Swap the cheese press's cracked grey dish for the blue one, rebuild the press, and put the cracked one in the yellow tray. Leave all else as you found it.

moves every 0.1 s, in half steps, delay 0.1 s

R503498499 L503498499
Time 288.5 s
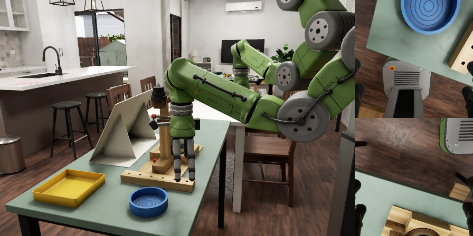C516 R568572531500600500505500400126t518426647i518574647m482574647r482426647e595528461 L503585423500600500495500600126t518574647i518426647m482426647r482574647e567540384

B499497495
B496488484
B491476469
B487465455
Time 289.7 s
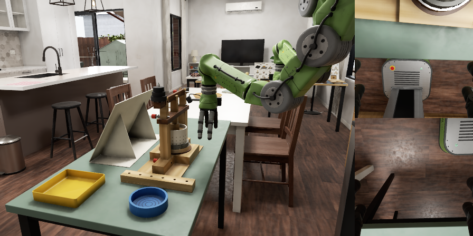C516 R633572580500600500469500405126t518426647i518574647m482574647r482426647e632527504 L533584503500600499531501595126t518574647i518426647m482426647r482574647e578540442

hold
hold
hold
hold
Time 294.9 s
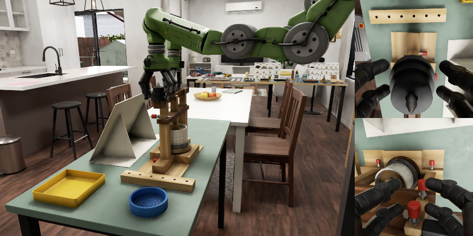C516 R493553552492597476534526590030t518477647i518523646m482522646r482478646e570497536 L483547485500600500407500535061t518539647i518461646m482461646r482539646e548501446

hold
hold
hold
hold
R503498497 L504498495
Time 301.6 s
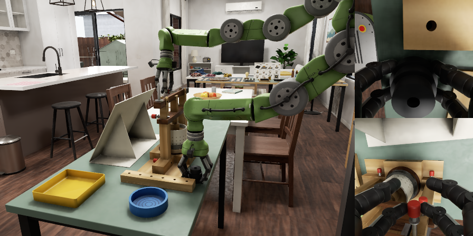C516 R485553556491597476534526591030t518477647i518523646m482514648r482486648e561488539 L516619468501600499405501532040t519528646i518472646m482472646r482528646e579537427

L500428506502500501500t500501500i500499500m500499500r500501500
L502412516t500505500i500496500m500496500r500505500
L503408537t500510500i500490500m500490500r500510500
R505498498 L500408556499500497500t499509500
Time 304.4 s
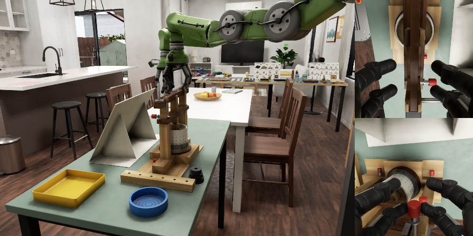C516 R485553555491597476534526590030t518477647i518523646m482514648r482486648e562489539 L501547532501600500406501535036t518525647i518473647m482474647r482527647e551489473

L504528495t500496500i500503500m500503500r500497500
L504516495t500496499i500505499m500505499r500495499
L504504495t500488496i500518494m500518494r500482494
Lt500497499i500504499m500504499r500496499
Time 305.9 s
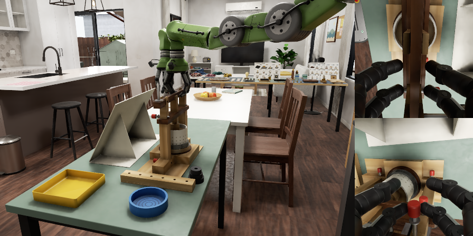C516 R485552555491597476534526590030t518477647i518523646m482514648r482486648e562489539 L501552532500600500406500535026t518521646i518479646m482480647r482521647e551492473

Lt500496500i500504500m500505500r500494500
Lt500496500i500504500m500505500r500494500
Lt500496500i500504500m500505500r500494500
Lt500496500i500504500m500505499r500494499
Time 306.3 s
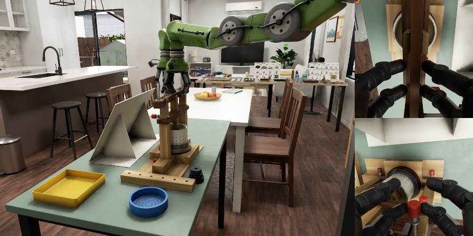C516 R485552555491597476534526590030t518477647i518523646m482514648r482486648e562489539 L501552532500600500406500535015t518515646i518484646m482486647r482514647e551492473

Lt500496500i500504500m500506500r500500499
Lt500495500i500504500m500501499r500500499
Lt500501500i500505500m500500499
Lt500495497i500507497m500510496r500490496
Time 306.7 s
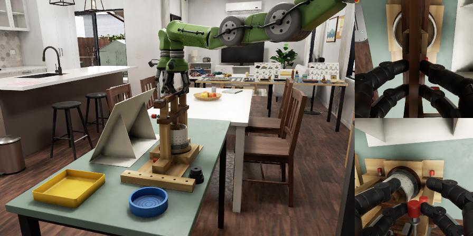C516 R485552555491597476534526590030t518477647i518523646m482514648r482486648e562489539 L501552532500600500406500535009t518512647i518487647m482487647r482513647e551492473

Lt500484492i500521489m500524489r500476489
Lt500475486i500532480m500535479r500465479
L502486494t500474485i500534478m500536477r500463477
L502468494m500536477
L504454495
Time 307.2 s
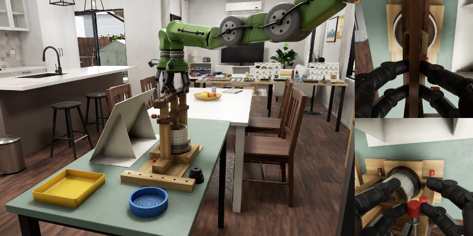C516 R485552555491597476534526590030t518477647i518523646m482514648r482486648e562489539 L501551532500600500406500535005t518511646i518489646m482490646r482511646e551491473

L505446493
L508450490
L517462485502498501500
L532488472504498501500
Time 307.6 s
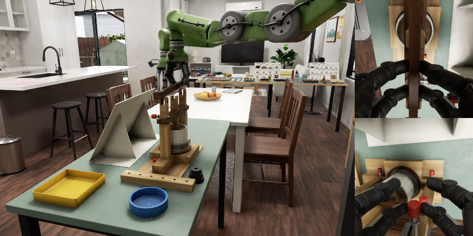C516 R485552555491597476534526590030t518477647i518523646m482514648r482486648e562489539 L502541532500600501406500535005t518511646i518489646m482490646r482511646e552489471

L550518453508496501500
R512496492 L564546450510496502500
R524494488 L567568459506496500500
R531496486 L564584480
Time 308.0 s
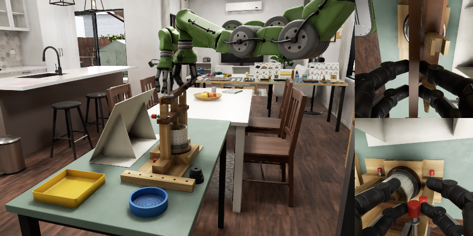C516 R486552555491597476534526590030t518477647i518523646m482514648r482486648e564491538 L512546524498600509405496532005t518511646i518489646m482490646r482511646e563508460

R532498489 L556598500496498499500
R530500490 L551604513494500500500
R530500490 L549606519494500500500
R523500490 L547606516494498500500
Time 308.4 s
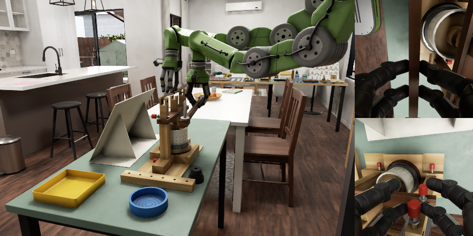C516 R492552553491597476534526591030t518477647i518523646m482514648r482486648e570497535 L524568524499600506405497532005t518511646i518489646m482490646r482511646e570519458

L549604512494498500500
R505496493 L549604512496500500500
L548604514496500500500
L544598513
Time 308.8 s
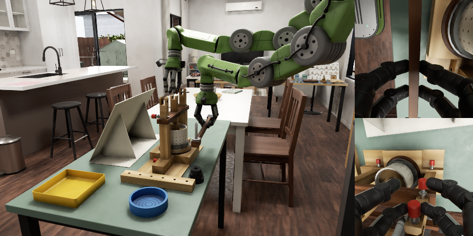C516 R494552552491597476534526591030t518477647i518523646m482514648r482486648e571498535 L534592528500600502405500531005t518511646i518489646m482490646r482511646e574525461

L535588509497498501500
L524572505
L512554502500500500500
L505544498
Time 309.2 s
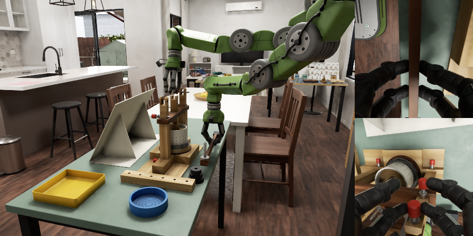C516 R494552552491597476534526590030t518477647i518523646m482514648r482486648e571498535 L541611530500600499405500530005t518511646i518489646m482490646r482511646e575525465

L501536496
L501524496
L501508498t500475486i500535477m500536478
hold
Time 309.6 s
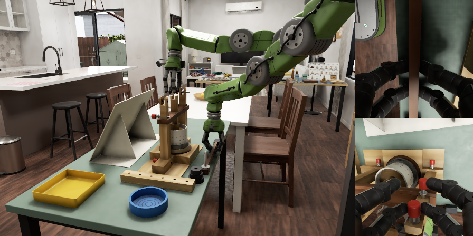C516 R494552552491597476534526591030t518477647i518523646m482514648r482486648e571498535 L541618531500600500405501530005t518511646i518489646m482490646r482511646e573523468

hold
hold
hold
R501498498
hold
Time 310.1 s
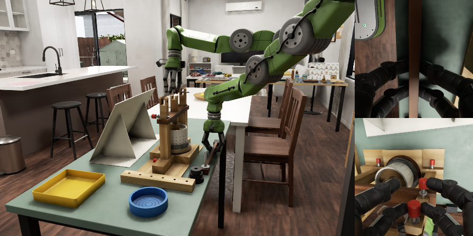C516 R494552552491597476534526590030t518477647i518523646m482514648r482486648e570498535 L541618531500600500405500530005t518511646i518489646m482490646r482511646e573522468

R501498496
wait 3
Rm500494498r500505498 Lt500487494i500519491m500520491r500480491
R503496497m500499500r500501500 Lt500501500i500501500m500501500r500499500
Rt500499500i500501500m500501500r500499500 Li500499500m500499500r500501500
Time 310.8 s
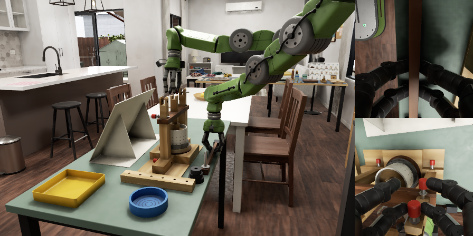C516 R494552552491597476534526590030t518477647i518523646m482515648r482485648e570498535 L541618531500600500405500530006t518511646i518489646m482489646r482511646e573522468

R501498496t500498500i500502500m500502500r500499500 L501494496t500501500i500499500m500499500r500501500
Rt500497500i500503500m500502500r500498500 L501474496t500501499i500499499m500499499r500501499
R501494496t500496500i500504500m500502500r500497500 L502454494499504504500t500502499i500498499m500498499r500502499
R504474495t500495500i500506500m500509499r500490499 L499452487494520517500t500509500i500491500m500490500r500509500
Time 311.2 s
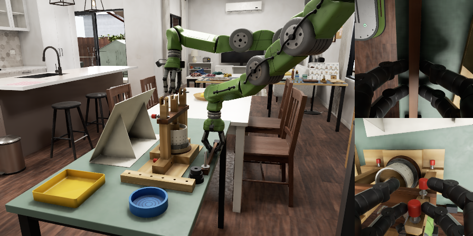C516 R494552552491597476534526590035t518474647i518525647m482517648r482483648e570498535 L541615531500600500405500531011t518513646i518486646m482487646r482514646e575525465

R504452491503500503500t500498500i500504500m500510499r500489499 L496462477487534527500t500514501i500486500m500485500r500514500
R504446474506502511500t500501500i500501500m500508499r500492499 L496474473482544536500t500517501i500483501m500482500r500517500
R506448451509502521500i500498500 L494482472480550541500t500518500i500482500m500482500r500518500
R507450426514504531500r500499500 L492486471479552543500t500518500i500481500m500482500r500519500
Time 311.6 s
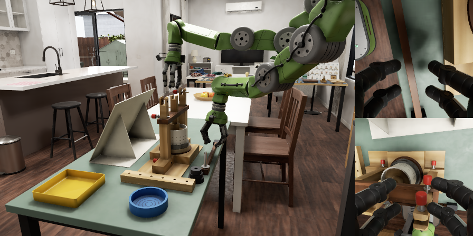C516 R494543549485597479533525591041t518472647i518529647m482526647r482473647e575500531 L539607526477597493418485556043t518530646i518471646m482470646r482529646e583530460

R506454406519506540500 L492486471480552541500t500518500i500481500m500482500r500519500
R510468403522506543500 L491486469480552541500t500517500i500481500m500482500r500518500
R515486411524506544500 L491488467479552543500t500516500i500482500m500482500r500518500
R523514430528506543500 L491490469479552543500t500516500i500482500m500482500r500518500
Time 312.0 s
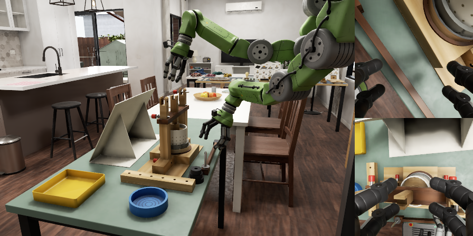C516 R495534530456590495530520593039t518473647i518527647m482527647r482473647e592516516 L536604520446584495453475585090t518554647i518447647m482448647r482552647e592537449

R530540445531508542500 L488490470479552543500t500518500i500482500m500482500r500518500
R535566460531510542500 L488490470479552543500t500510501i500487500m500487500r500513500
R539580472532510540500 L488488470479552543500t500505501
R531578480529508535500 L488490470480552541500t500503500
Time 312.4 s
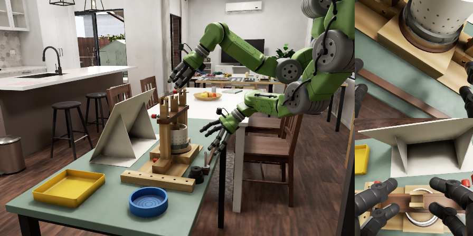C516 R500542521434573514531510595039t518473647i518527647m482527647r482473647e610530508 L533601515425566507491480598126t518572647i518427647m482428647r482573647e596542438

R518570486525506529500 L490490470482550540500t500501499
R498556495514504518500 L492492476487540534500
R479540505507502509500 L495496481491528522500
R470528510 L497500490495514513500
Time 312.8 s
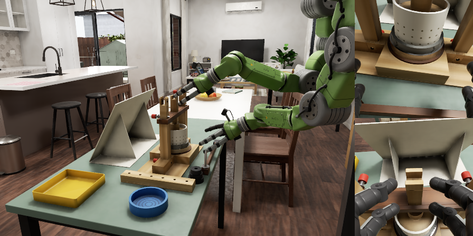C516 R503556519421554530535500594039t518473647i518527647m482527647r482473647e626540506 L530598510415545529531497595126t518574647i518426647m482426647r482574647e600546419

R475520510
R487510506
L503498499500500500500
R503498499 L503498497
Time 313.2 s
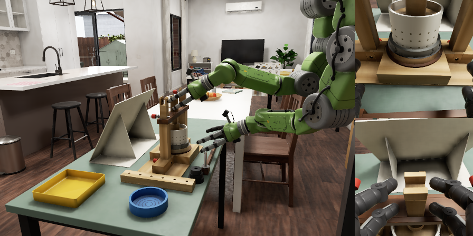C516 R498560521421553530535500594039t518473647i518527647m482527647r482473647e623540506 L530598509415542532535500594126t518574646i518426647m482426647r482574647e600546419

hold
hold
hold
R500500500 L497500501
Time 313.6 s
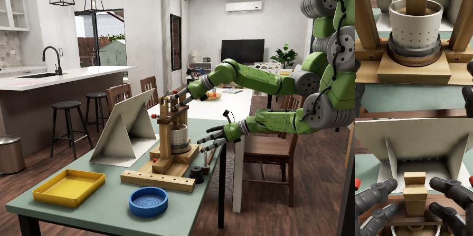C516 R498560521421553530535500594039t518473647i518527647m482527647r482473647e623540506 L530598509415542532535500594126t518574646i518426647m482426647r482574647e600546419

R501500503 L497500503
R502500501
hold
hold
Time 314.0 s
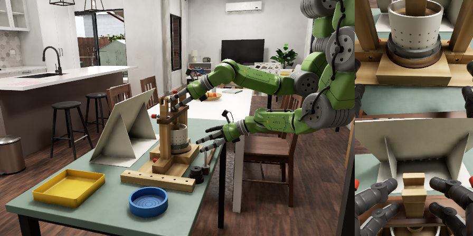C516 R498560521421553530535500594039t518473647i518527647m482527647r482473647e623540506 L529598509415542532535500594126t518574646i518426647m482426647r482574647e600546419

hold
R503500499t500505500i500497500m500496500r500504500 L480502507
R504500501t500510500i500491500m500490500r500510500 L457504518
Rt500512500i500488500m500487500r500513500 L446504522
Rt500507500i500490500m500494500r500506500 L444504523
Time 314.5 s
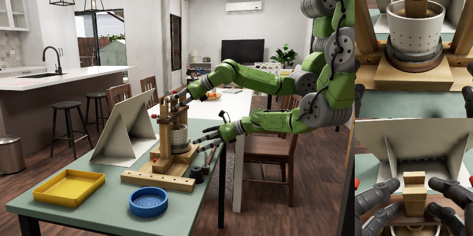C516 R498561521421553530535500594026t518480647i518522647m482521647r482479647e623540506 L523599512415542532535500594126t518574646i518426647m482426647r482574647e598545425

Rt500502499i500498500m500499499 L447502520
Rt500511495i500488495m500486494r500514494 L452498518
Rt500519492i500477489m500475489r500525489 L456498515
Rt500524488i500468483m500467483r500532483 L457498516
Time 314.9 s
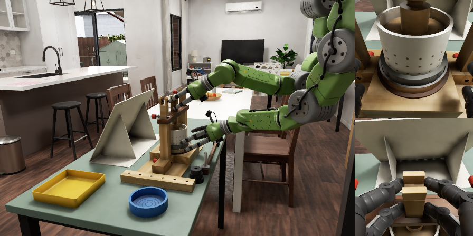C516 R498561521421553530535500594019t518483647i518518647m482518646r482483647e624540506 L511600517415542532535500594126t518574646i518426647m482426647r482574647e593544432

Rt500526486i500465480m500464480r500535480 L457498516
Rt500526487 L457496516
Ri500464480m500464480r500535480 L463498513
R501496498t500526487m500463479r500536480 L468498511
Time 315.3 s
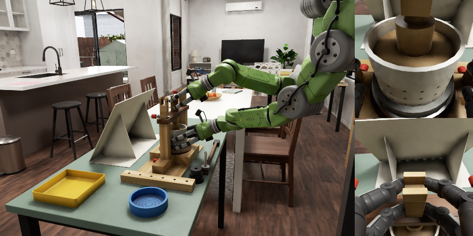C516 R498561521421553530535500594017t518485646i518518646m482517646r482484646e624540506 L502600520415542532535500594126t518574646i518426647m482426647r482574647e589543437

R501478496t500526486i500463479 L483498506
R503458497
R503446499
R503442499
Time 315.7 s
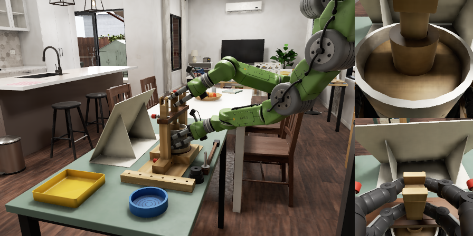C516 R498555521421553530535500594017t518485646i518518646m482517646r482484646e623539506 L498600522415542532535500594126t518574646i518426647m482426647r482574647e586541441

R501448498
R501458498
R501474498
hold
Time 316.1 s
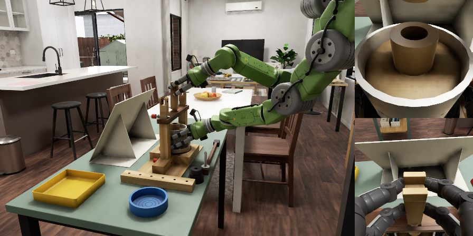C516 R498545521421553530535500594017t518485646i518518646m482517646r482484646e620537506 L498600522415542532535500594126t518574646i518426647m482426647r482574647e586541441

hold
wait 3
R503498497 L503498497
hold
L503498499
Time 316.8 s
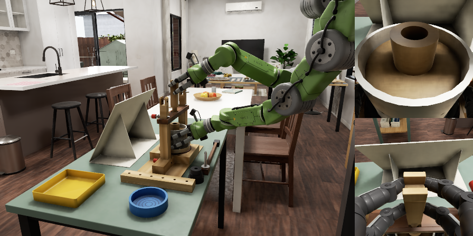C516 R498545521421553530535500594017t518485646i518518646m482517646r482484646e620537506 L498600521415542532535500594126t518574646i518426647m482426647r482574647e586541440

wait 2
Lt500497500i500503500m500503500r500497500
Lt500491500i500509500m500508500r500491500
Lt500488500i500511499m500511499r500489499
Lt500490500i500510499m500510499r500490499
Lt500493500i500511500m500498500r500494500
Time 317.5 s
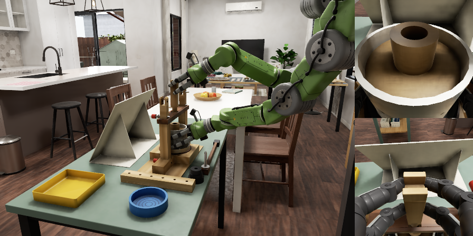C516 R498545521421553530535500594017t518485646i518518646m482517646r482484646e620537506 L498600521415542532535500594107t518561647i518438647m482434646r482564646e586541440

L503498499t500495500i500505500r500502501
Lt500495500i500501500r500502501
Lt500494500
Lt500496501i500517501m500517503r500482502
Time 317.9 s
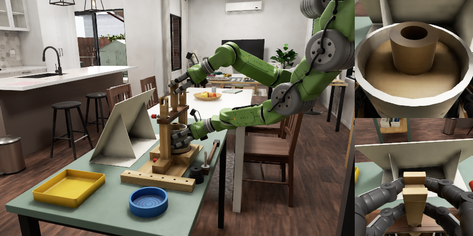C516 R498545521421553530535500594017t518485646i518518646m482517646r482484646e620537506 L498600522415542532535500594100t518556647i518440646m482431647r482566647e586541440

Lt500485502i500536499m500535503r500464501
L503496499t500474500i500549494m500548499r500452497
L503484499t500473500i500545495m500546500
L503472499
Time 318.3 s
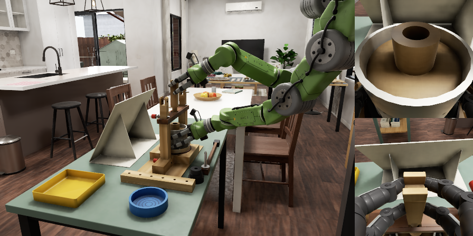C516 R498545521421553530535500594017t518485646i518518646m482517646r482484646e620537506 L498599521415543531535500594096t518556647i518444647m482436647r482563647e587542440

L507462498t500473499
L517464494
L541474484
L562484477
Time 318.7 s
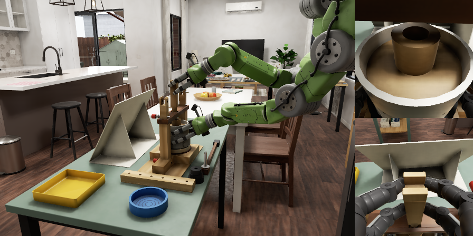C516 R498545521421553530535500594017t518485646i518518646m482517646r482484646e621537506 L502594520415543532535500594096t518556647i518444647m482435647r482562647e590542435

L574494470
L575496471
L574496470
L566492468
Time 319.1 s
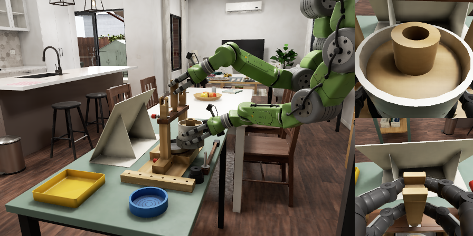C516 R498545521421553530535500594017t518485646i518518646m482517646r482484646e620537506 L518593513415543532535500594096t518556647i518444647m482435647r482562647e597544424

L539486455499494502500
L507478438497488501500
L473468425497484501500
L447462415497482501500
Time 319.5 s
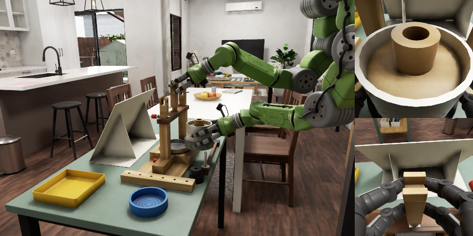C516 R498545521421553530535500594017t518485646i518518646m482517646r482484646e620537506 L521590501413543525528501596096t518556647i518444647m482435647r482562647e601544415

L436458409497480501500
L433458406495478502500
L432462405495478502500
L429468406497478501500
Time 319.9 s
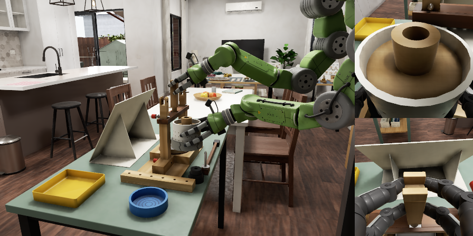C516 R498545521421553530535500594017t518485646i518518646m482517646r482484646e620537506 L507583483411544512516504599096t518556647i518444647m482435647r482562647e603543410

L426478409499478502500
L420486413499480504500
Rt500525487i500463478 L415498416499482504500
L413510419499484502500
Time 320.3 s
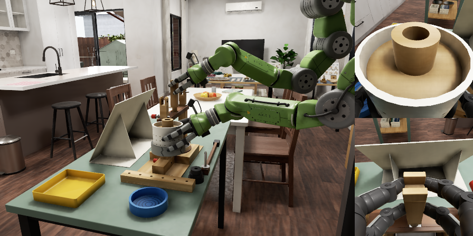C516 R498545521421553530535500594017t518485646i518518646m482517646r482484646e620537506 L487580460410543498500505600096t518556647i518444647m482435647r482562647e602542412

L410522427501484503500
L408530432501486503500
L407538436502488501500
L408540439504490501500
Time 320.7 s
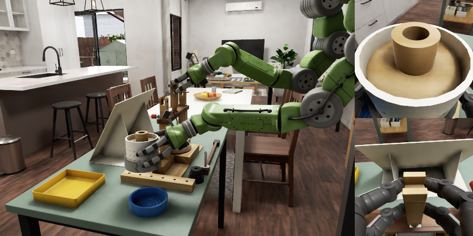C516 R498545521421553530535499594017t518484646i518518646m482517646r482484646e620537506 L467588445410543489489504599096t518556647i518444647m482435647r482562647e591543419

R504498500 L409542441504490501500
L413544443504490501500
L428544453504492501500
L447546465504494501500
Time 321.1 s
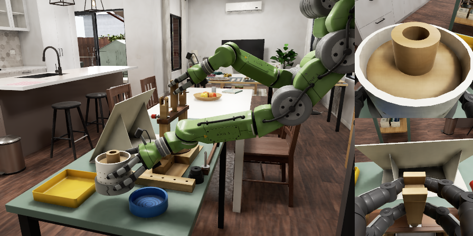C516 R498545521421553530535499594017t518484646i518518646m482517646r482484646e621537506 L448599432411543484483501598096t518556647i518444647m482435647r482562647e572541422

L469544480502496501500
L488538493
L500534500
L504528501e452472514
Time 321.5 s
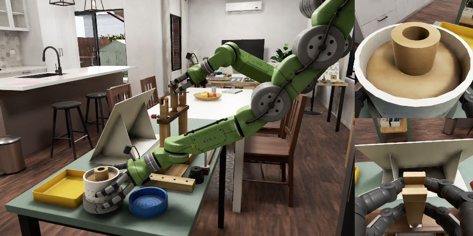C516 R498545521421553530535499594017t518484646i518518646m482517646r482484646e621537506 L443609429411542483481500598096t518556647i518444647m482435647r482562647e561539424

L504514501e462474511
Le483488506
hold
hold
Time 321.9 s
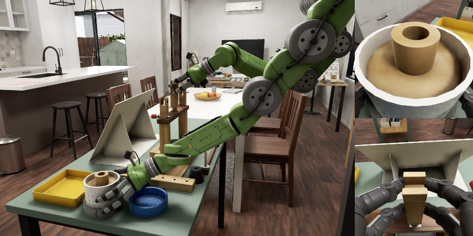C516 R498545521421553530535499594017t518484646i518518646m482517646r482484646e621536506 L443611430411542483481500598096t518556647i518444647m482435647r482562647e557536425

L504500500t500487501i500523500m500523503r500476502e497502501
Lt500499500i500500501m500500501r500500501e500502500
Lt500501500i500499500m500499500r500501500
Lt500501500i500499500m500499500r500501500
